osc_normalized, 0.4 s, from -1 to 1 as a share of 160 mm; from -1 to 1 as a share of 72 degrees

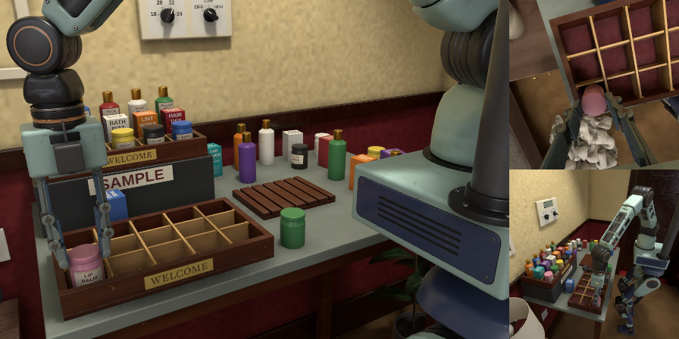R 288 497 888, 1 -1 -100, 1 -100 1, 44. Base. Camera -311 536 1192, 83 -45 -33, -48 -88 -2

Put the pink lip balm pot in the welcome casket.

[0.001, 0.002, -0.054, 0.003, 0.007, 0.000, 0.22, 0.000, 0.000, 0.000]
